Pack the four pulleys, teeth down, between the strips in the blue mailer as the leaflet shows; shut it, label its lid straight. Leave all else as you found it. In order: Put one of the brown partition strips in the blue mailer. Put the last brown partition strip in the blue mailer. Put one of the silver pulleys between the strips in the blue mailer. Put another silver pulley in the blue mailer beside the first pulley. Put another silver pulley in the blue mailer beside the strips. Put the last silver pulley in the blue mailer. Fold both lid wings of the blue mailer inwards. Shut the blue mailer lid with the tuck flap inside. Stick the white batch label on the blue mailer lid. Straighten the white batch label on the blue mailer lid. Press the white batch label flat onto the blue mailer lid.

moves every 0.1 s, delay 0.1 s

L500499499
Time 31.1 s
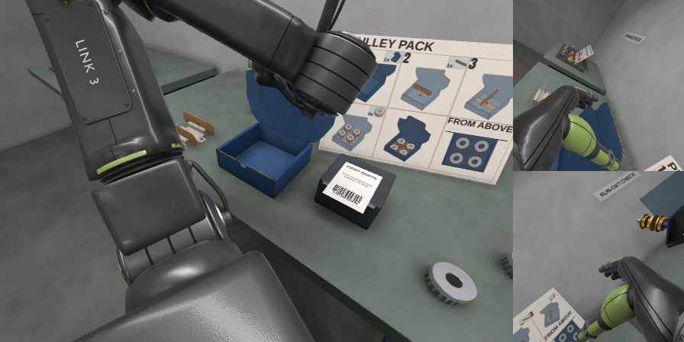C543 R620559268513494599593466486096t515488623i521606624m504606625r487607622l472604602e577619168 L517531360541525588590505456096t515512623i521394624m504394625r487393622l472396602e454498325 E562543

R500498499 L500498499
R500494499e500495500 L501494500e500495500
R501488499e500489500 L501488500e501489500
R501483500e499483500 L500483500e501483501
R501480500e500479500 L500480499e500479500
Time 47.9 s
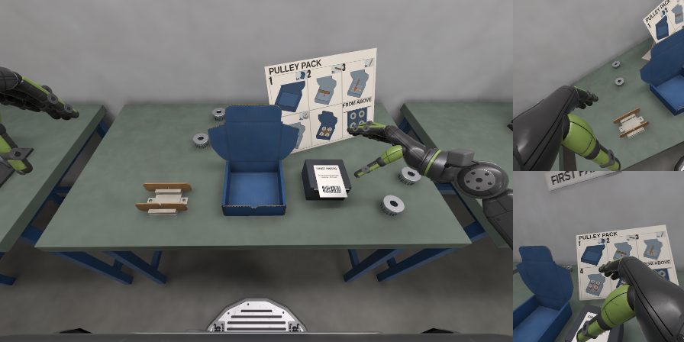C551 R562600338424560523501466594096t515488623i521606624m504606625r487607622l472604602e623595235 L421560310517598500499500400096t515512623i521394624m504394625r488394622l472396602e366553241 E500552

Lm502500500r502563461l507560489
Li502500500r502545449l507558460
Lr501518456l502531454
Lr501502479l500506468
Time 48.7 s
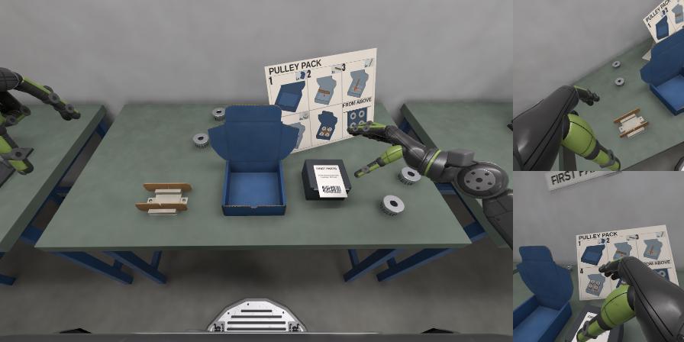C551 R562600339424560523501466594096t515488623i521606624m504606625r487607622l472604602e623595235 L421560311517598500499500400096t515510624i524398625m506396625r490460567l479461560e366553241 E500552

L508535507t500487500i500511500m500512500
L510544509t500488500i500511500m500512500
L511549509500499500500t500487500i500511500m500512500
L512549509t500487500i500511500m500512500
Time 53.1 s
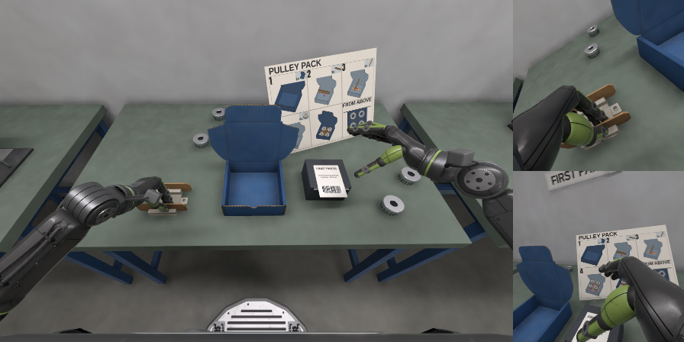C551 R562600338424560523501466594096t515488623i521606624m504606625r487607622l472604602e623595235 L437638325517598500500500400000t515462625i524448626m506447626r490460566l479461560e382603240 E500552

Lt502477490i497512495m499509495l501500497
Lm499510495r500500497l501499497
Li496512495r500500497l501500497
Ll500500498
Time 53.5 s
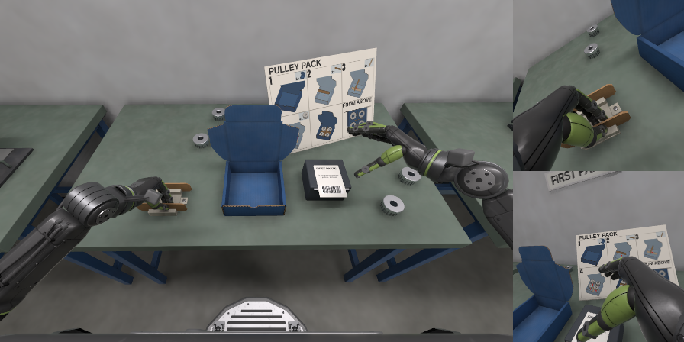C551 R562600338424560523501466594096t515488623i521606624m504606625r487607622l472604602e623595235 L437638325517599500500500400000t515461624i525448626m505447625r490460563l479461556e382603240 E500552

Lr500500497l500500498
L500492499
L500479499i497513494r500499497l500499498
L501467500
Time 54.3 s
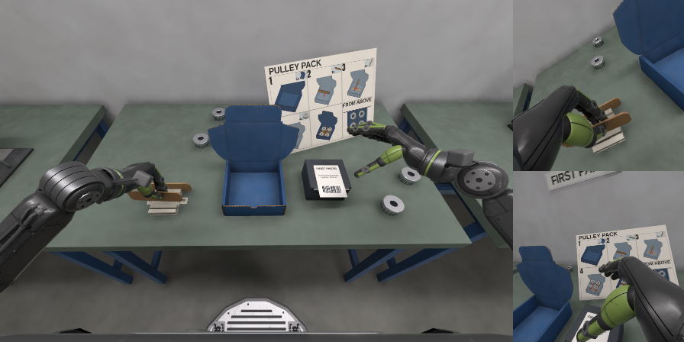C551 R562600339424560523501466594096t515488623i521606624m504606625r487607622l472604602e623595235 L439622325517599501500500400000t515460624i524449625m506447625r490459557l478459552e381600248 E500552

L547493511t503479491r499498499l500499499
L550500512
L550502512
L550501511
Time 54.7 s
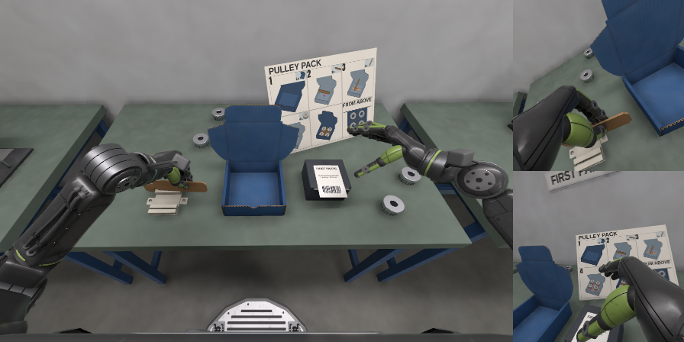C551 R562600338424560523501466594096t515488623i521606624m504606625r487607622l472604602e623595235 L458618330517599500500500400000t515460624i525449626m506447625r490457556l478458551e395608266 E500552

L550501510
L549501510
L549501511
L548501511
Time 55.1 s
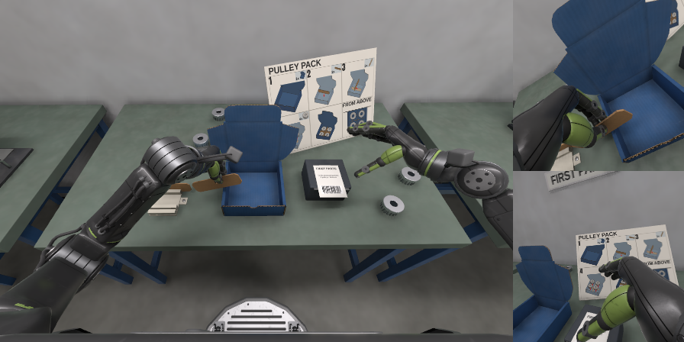C551 R562600338424560523501466594096t515488623i521606624m504606625r487607622l472604602e623595235 L480619334517599500500500400000t515460624i525449626m506447625r490457556l478458551e414612280 E500552

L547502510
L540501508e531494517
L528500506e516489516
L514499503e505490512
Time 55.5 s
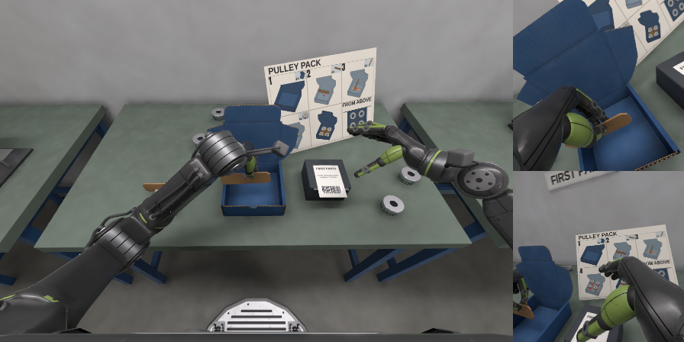C551 R562600338424560523501466594096t515488623i521606624m504606625r487607622l472604602e622595235 L500620339517599500500500400000t515460624i525449626m506447625r490457556l478458551e431612288 E500552

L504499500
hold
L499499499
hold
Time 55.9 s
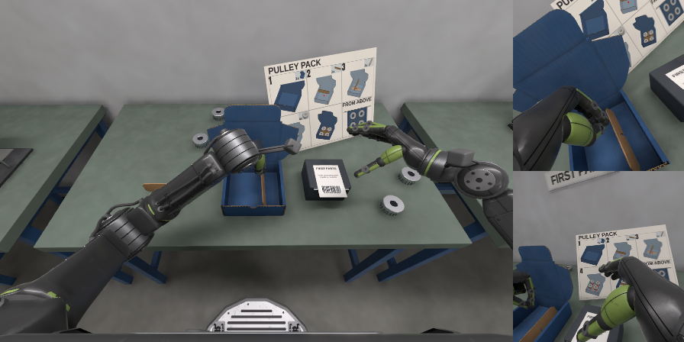C551 R562600338424560523501466594096t515488623i521606624m504606625r487607622l472604602e623595235 L504620340517599500500500400000t515455622i524451625m505450624r490457556l478458551e432609291 E500552

hold
Lm500504498
Lt502489496i498503499m500505496
Lt500507503i499485504m499511486r500500501
Lt499530506i497463504m500513469r500502504l500501501
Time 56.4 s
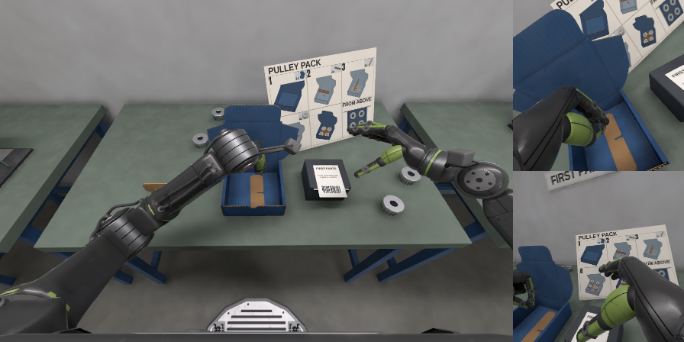C551 R562600338424560523501466594096t515488623i521606624m504606625r487607622l472604602e622595235 L504620340517599500500500400000t515455622i524450625m506450623r490457556l478458551e432609291 E500552

Lt497548502i495454500m499507458r501504505l501503503
Lt498547498i493460496m501497464r500502508l501502505
Lt501531496i494477495m501495481l501502507
Lt502516497i496486496m501498494r500500504
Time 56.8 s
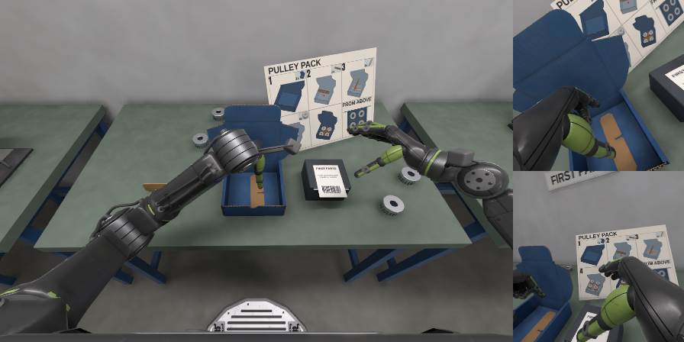C551 R562600338424560523501466594096t515488623i521606624m504606625r487607622l472604602e622595235 L504620340517599500500500400056t513502625i518404627m505458578r490460562l479460555e432609291 E500552

Li498494498m501499498r500500502l500500504
Lt500497501i499504501
L499500500500505500500t500486501i499512501r500500501
L498500500501511501500t500485500
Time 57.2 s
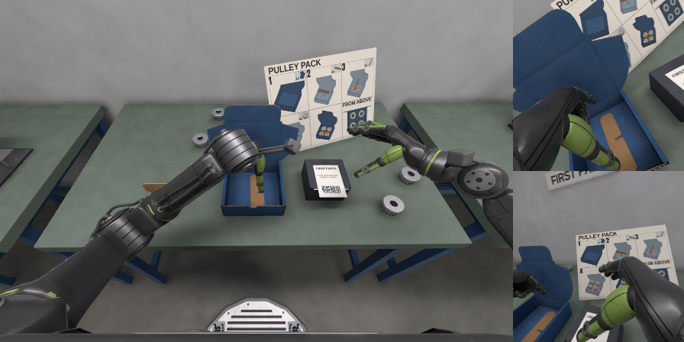C551 R562600338424560523501466594096t515488623i521606624m504606625r487607622l472604602e622595235 L504620340517599500499500400068t515510624i515398625m506456574r490460565l478461560e432609291 E500552

L498500501501515501500i500511496
L498501501501517501500t500493494i500511488
L498501501502518501500t500495493i500508490
L498501501502518501500i500504493
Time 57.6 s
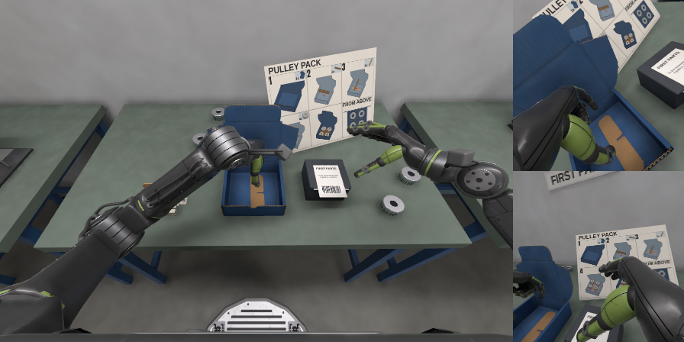C551 R562600338424560523501466594096t515488623i521606624m504606625r487607622l472604602e622595235 L503621340515599498477501403042t515494622i515416618m507456574r490460566l478461560e428608291 E500552

L499501501502518501500t500497494i500502495
L498501501502518501500t500495495i500501500
L498500501502518501500t500493498i501506499m500500499r500500499l501500499
L498501501502518502500t500497495i500501498m500500501r500499500l501500500
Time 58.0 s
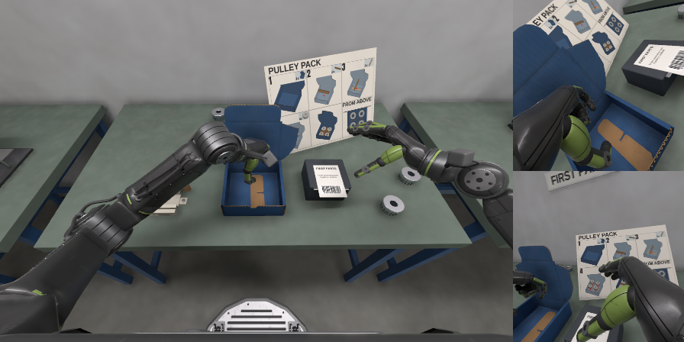C551 R562600338424560523501466594096t515488623i521606624m504606625r487607622l472604602e622595235 L503622341512599497451503413036t515488614i515419613m507456574r490460566l478461560e422606291 E500552

L498501501501518502500t500497500i501504498m500501500r500500499l500500499
L498501501501518501500t501492499i501508497m500500497r500500497l500500497
L498501500502518501500t500501499i500498500m499500500r500500501l500501500
L499501500502518501500t500498498i500501499m500500499r500499500l501500500
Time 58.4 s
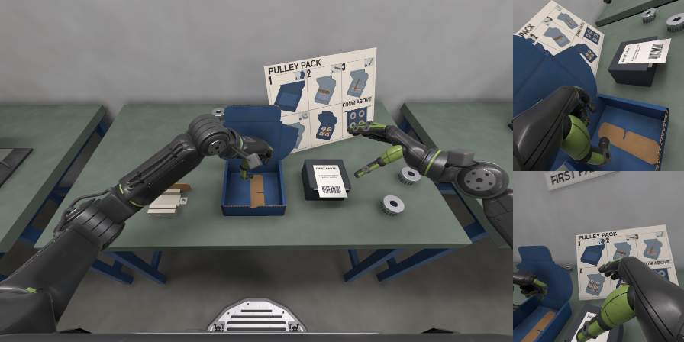C551 R562600338424560523501466594096t515488623i521606624m504606625r487607622l472604602e623595235 L503623342508600496429503430026t516482613i516426611m506456572r490460564l479461558e419603293 E500552

L499501501501517501500t499506498i499493500m500500502r500500502l500500502
L498501501501517501500t500503498
L498501500502518502500
L498501500502518502500i500499500
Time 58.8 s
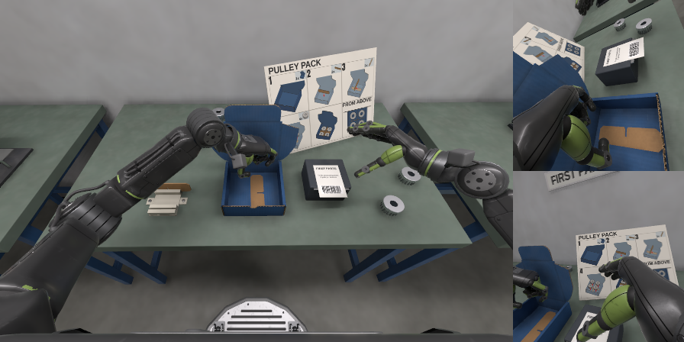C551 R562600338424560523501466594096t515488623i521606624m504606625r487607622l472604602e623595235 L502624343505600497413503451033t515486610i515420611m506456574r490460566l479461559e418600294 E500552

L499501500501518501500
L499501500502518501500
L498501500502518501500
L498501500501518502500
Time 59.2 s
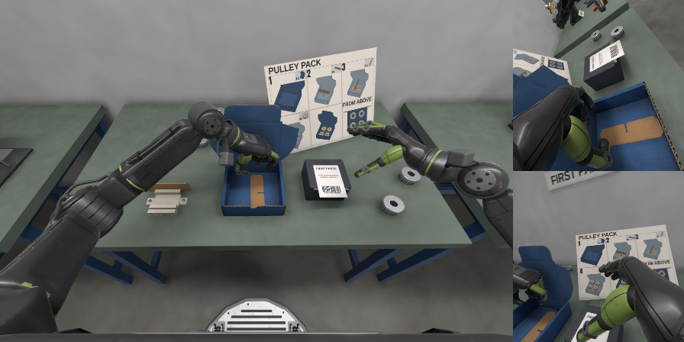C551 R562600338424560523501466594096t515488623i521606624m504606625r487607622l472604602e623595235 L502625343502600499403502476033t516486609i515420611m506456574r490460566l479461560e419597297 E500552

L499501501501516502500
L499501500501512501500
L498500499501507500500
L499499499
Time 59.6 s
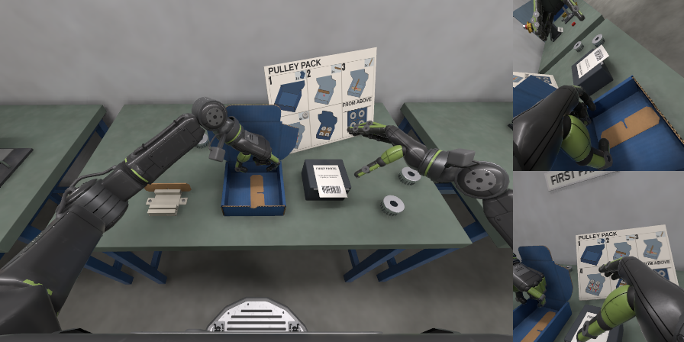C551 R562600338424560523501466594096t515488623i521606624m504606625r487607622l472604602e622595234 L502625343500600500400500498033t516486609i515420611m506456574r490460566l479461560e422595299 E500552

hold
hold
L499506499
L500513499
L500516499
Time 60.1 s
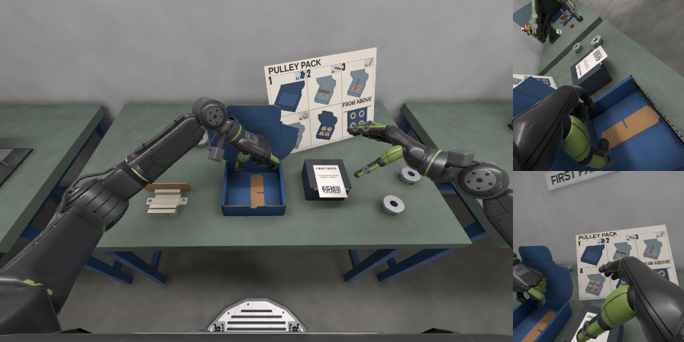C551 R562600338424560523501466594096t515488623i521606624m504606625r487607622l472604602e623595235 L502626344500600500400500498033t516486609i515420611m506456574r490460566l479461560e422595299 E500552

L500515499
L499514498
L499514499e499502498
L498514499e500502498
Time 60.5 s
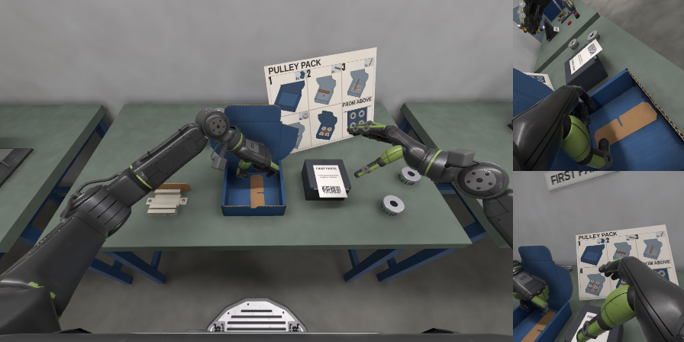C551 R562600338424560523501466594096t515488623i521606624m504606625r487607622l472604602e623595235 L502633343500600500400500498033t516486609i515420611m506456574r490460566l479461560e423598297 E500552

L498513499
L499513499
L500514499
L500514499
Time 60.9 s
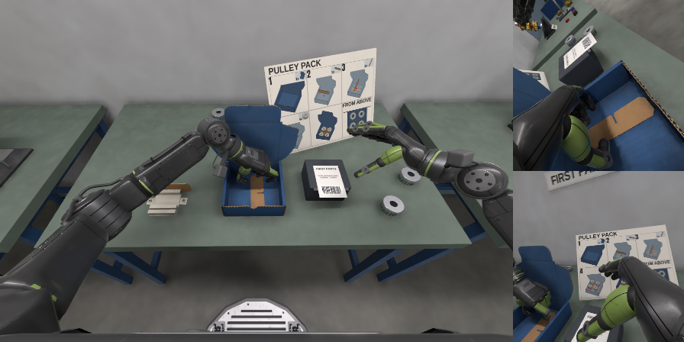C551 R562600338424560523501466594096t515488623i521606624m504606625r487607622l472604602e622595234 L502640343500600500400500498033t516486609i515420611m506456574r490460566l479461560e423600296 E500552

L499514499
L498513500
L499512499
L499507499
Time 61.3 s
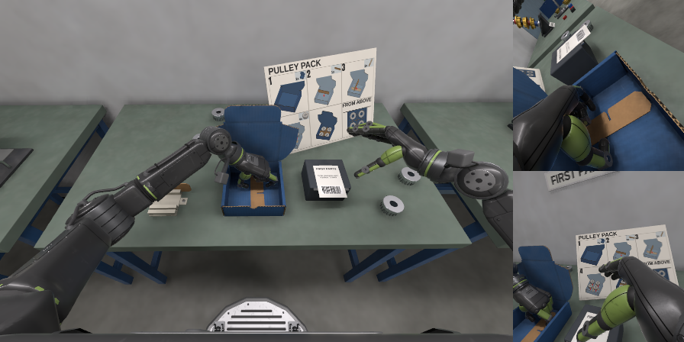C551 R562600338424560523501466594096t515488623i521606624m504606625r487607622l472604602e622595234 L502647344500600500400500498033t516486609i515420611m506456574r490460566l479461560e424602295 E500552

hold
hold
hold
L499500499
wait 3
L499501499i499500500
Lt499501500
hold
hold
Lt501495497i501505497
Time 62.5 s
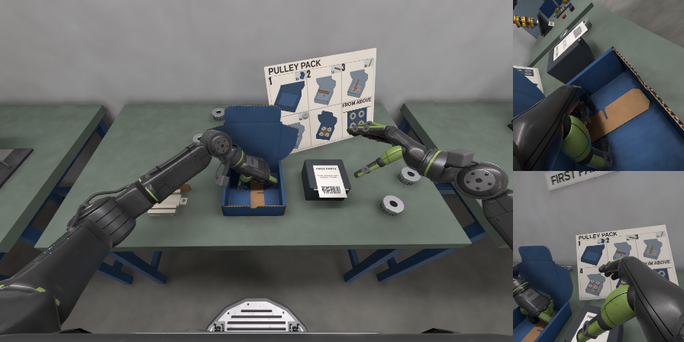C551 R562600338424560523501466594096t515488623i521606624m504606625r487607622l472604602e622595235 L502649344500600500400500498034t515487609i515420610m506456574r490460566l479461560e424603294 E500552

L499500499
Lt501495498
Lt501495500i501505500
Lt501496500
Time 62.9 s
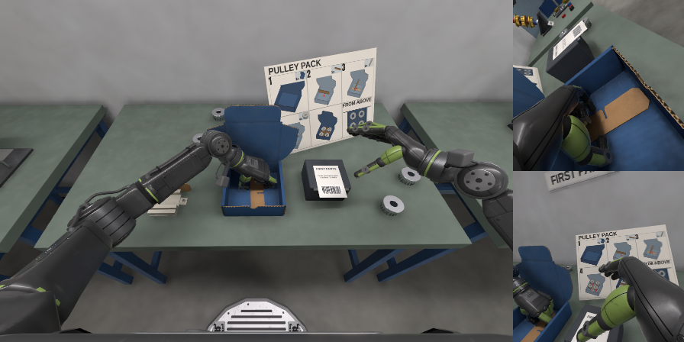C551 R562600338424560523501466594096t515488623i521606624m504606625r487607622l472604602e622595234 L502649343500600500400500498026t516482606i516425607m506456574r490460566l479461560e424603294 E500552

Lt501496500i501505501
Lt500501500i500502500
Lt499500499i500503499
L499500499t499497499i500505498m500500497r500500497l500500497
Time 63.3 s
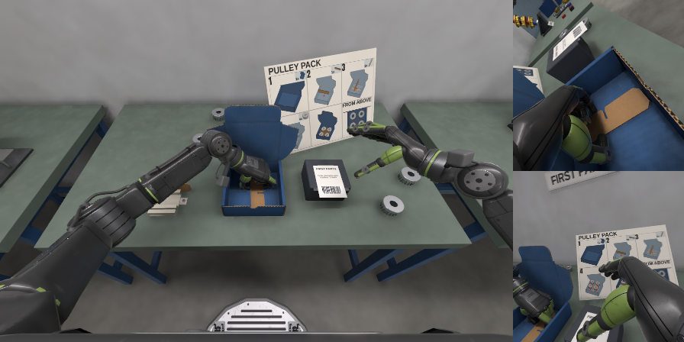C551 R562600338424560523501466594096t515488623i521606624m504606625r487607622l472604602e622595235 L502649343500600500400500498023t517480607i517428608m506456574r490460566l479461560e424603294 E500552

Ll501500497
L499501499t501494498i501506498m500500497r500500497
Lm500500497r500500497l501499498
Lm500500497r500500497l501500498
Lt500495499m500500497l500500498
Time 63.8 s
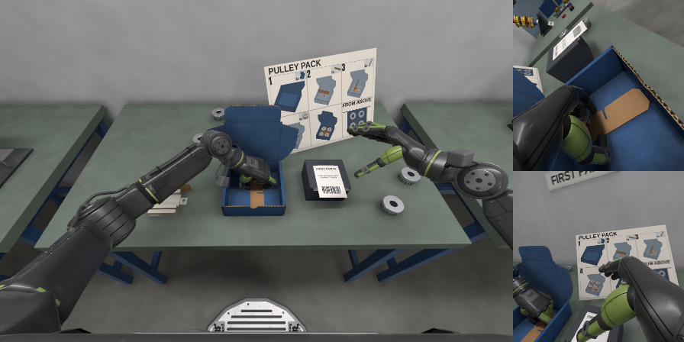C551 R562600338424560523501466594096t515488623i521606624m504606625r487607622l472604602e622595235 L502649344500600500400500498023t517480607i517428608m506456570r490460562l479460556e424603294 E500552

Lm500500497r500500497l500500498
L499500499
Lm500500497r500499497l500499498
hold
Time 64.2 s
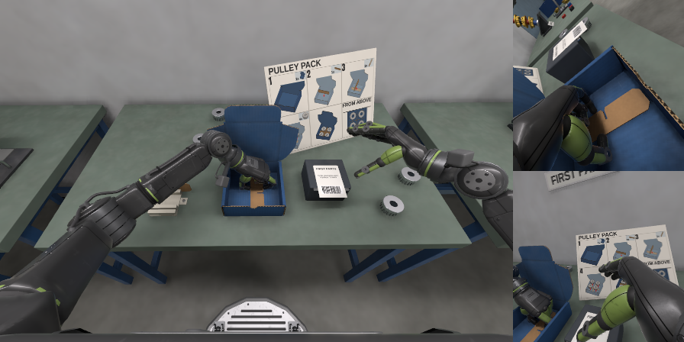C551 R562600338424560523501466594096t515488623i521606624m504606625r487607622l472604602e622595235 L502649344500600500400500498023t517480607i517428608m506456566r490460559l479460554e424603294 E500552

Lm500500497l500499498
Lm500499498r499499499
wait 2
L499497499r500498499l500499499
L499493499
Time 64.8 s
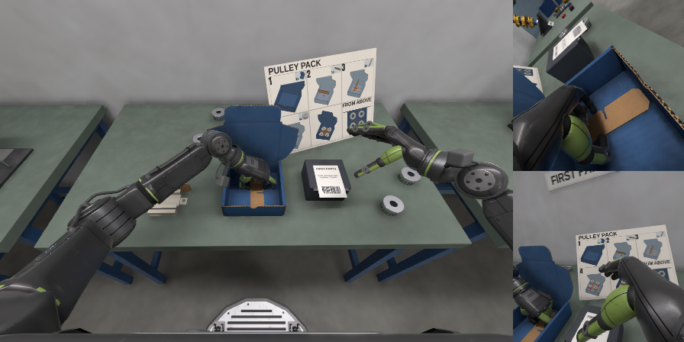C551 R562600338424560523501466594096t515488623i521606624m504606625r487607622l472604602e622595235 L502649344500600500400500498023t517480607i517428608m506455563r490459557l478459551e424603294 E500552

L500490500
L500489500
L500489499
L499487499
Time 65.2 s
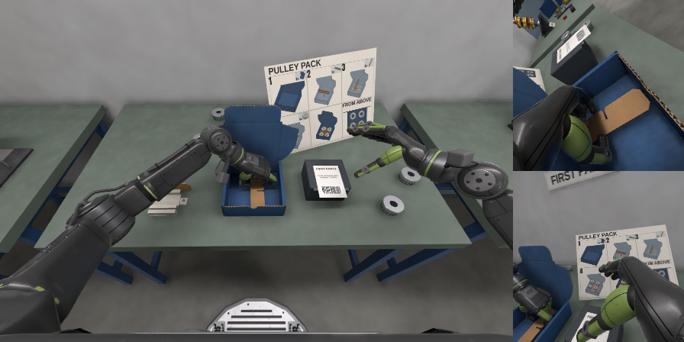C551 R562600338424560523501466594096t515488623i521606624m504606625r487607622l472604602e622595234 L502645344500600500400500498023t517480607i517428608m506455563r490457556l478458551e424602295 E500552

L499480499
L499472500
L499467500
L499466499
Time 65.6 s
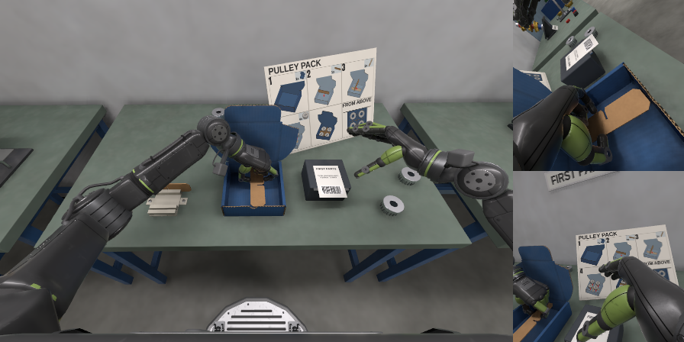C551 R562600338424560523501466594096t515488623i521606624m504606625r487607622l472604602e622595234 L502636344500600500400500498023t517480607i517428608m506455563r490457556l478458551e423599297 E500552

L499470498
L499474499
L499485499
L500494499
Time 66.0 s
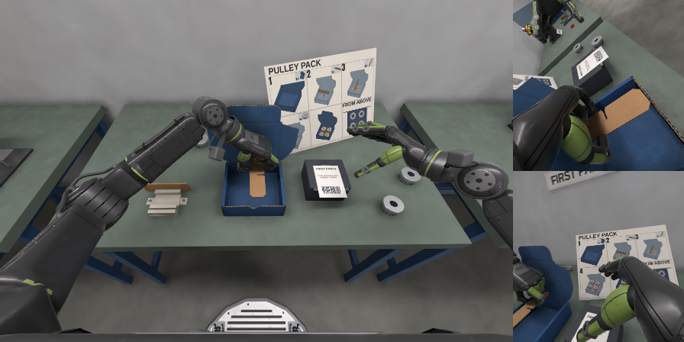C551 R562600338424560523501466594096t515488623i521606624m504606625r487607622l472604602e622595234 L502624344500600500400500498023t517480607i517428608m506455563r490457556l478458551e422595300 E500552

hold
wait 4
L498500498
hold
hold
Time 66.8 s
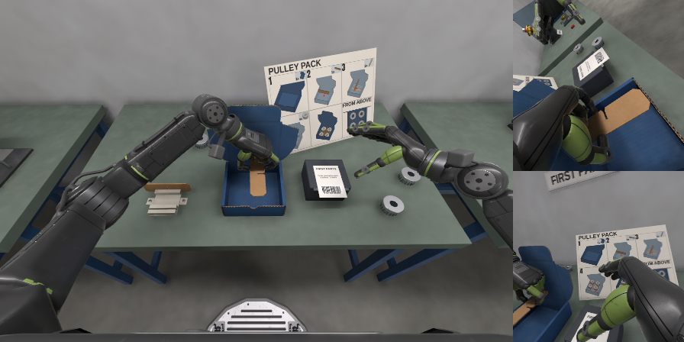C551 R562600338424560523501466594096t515488623i521606624m504606625r487607622l472604602e622595234 L502624344500600500400500498023t517480607i517428608m506455563r490457556l478458551e422594300 E500552

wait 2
Ri501500500r500492501l500499501
Ri502500500m501500500r500462496l502480507
Rm502500500r502437471l505448499
Ri502500500m502500500r502446450l507437471
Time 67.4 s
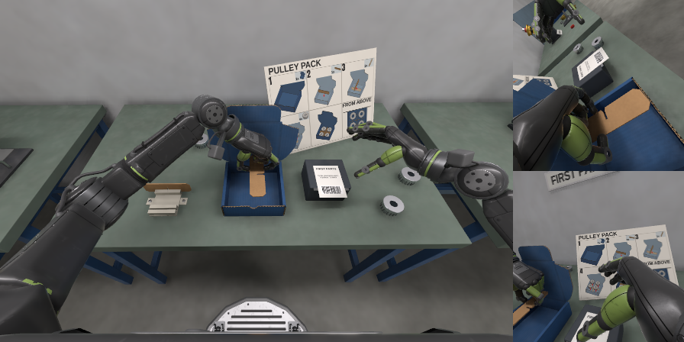C551 R562600338424560523501466594096t515488623i522605624m504606625r487582621l473593607e622595234 L502624343500600500400500498023t517480607i517428608m506455563r490457556l478458551e422594300 E500552

Rr502472451l505457452
Rr501495472l502486460
Rl500500484
Rr500501497l501500498
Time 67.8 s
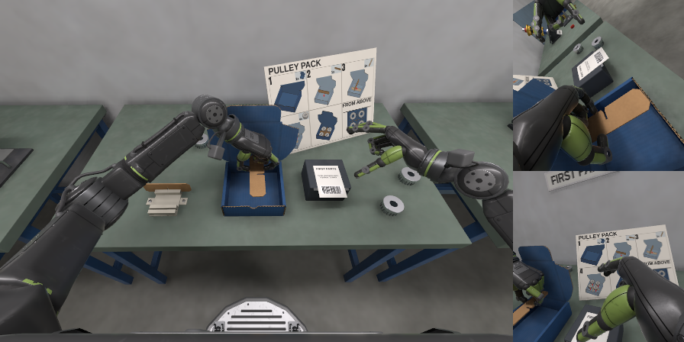C551 R562600338424560523501466594096t515488623i524605624m506606625r490540568l478539563e622595234 L502624343500600500400500498023t517480607i517428608m506455563r490457556l478458551e422594300 E500552

Rr500500498l501500498 Le498495503
L499498499e493487505
Rl500501497 L499498500e491482507
Le490480507
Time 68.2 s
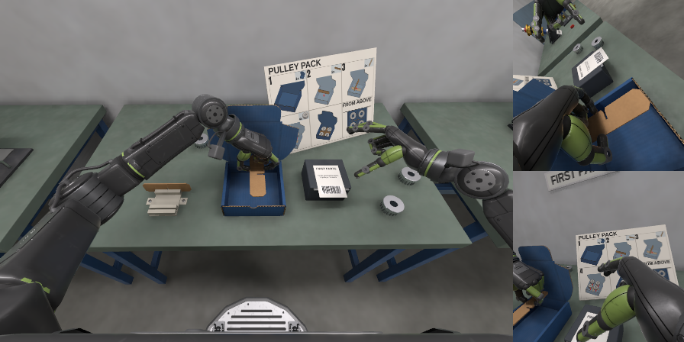C551 R562600338424560523501466594096t515488623i524605624m506606625r490540566l479539561e622595234 L502624343500600500400500498023t517480607i517428608m506455563r490457556l478458551e421592301 E500552

Rt500504501i500494501m500495500 L499499499e491482505
R496496498500499498500t500512501i500485501m500488500 L499496497504496498500e487489499
R492494497499498496500t500511501i500486501m500488500 L500493493508491496500
R488492496498497494500t500513500i500489500m500488500 L499492491510488494500
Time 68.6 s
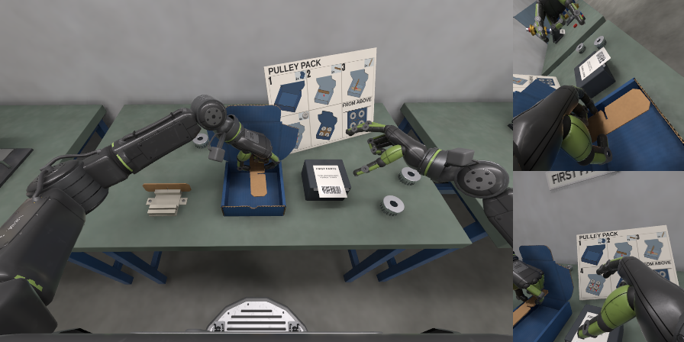C551 R561599338424562522500466594086t515495624i524595626m506598625r490540566l479539560e623594235 L502623343502600504400502494023t517480607i517428608m506455563r490457556l478458551e416584302 E500552

R487492495498497493500t500512500i500489500m500488500 L500491490511487493500
R487492496498497492500t500513500i500489500m500488500 L501491490511487493500
R487492496497497492500t500513500i500489500m500488500 L501491490512487494500
R487491496497496493500t500512500i500488500m500488500 L501491490512486494500
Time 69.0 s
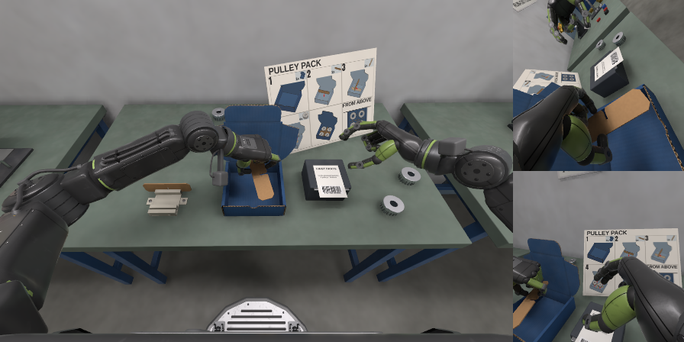C551 R556597337431570516492470595057t515510624i524581626m506584625r490540566l479539560e626589239 L503620340509597521404514476023t517480607i517428608m506455563r490457556l478458551e408587297 E500552

R487491496498496493500t500510500i500488500m500488500 L502491490512486493500
R487491495498497493500t500509500i500494500m500488500 L501492490512487493500
R487492495498497493500t500508500i500494500m500495500 L501492490512487494500
R487492496498497492500t500503500m500496500 L502491490512486494500
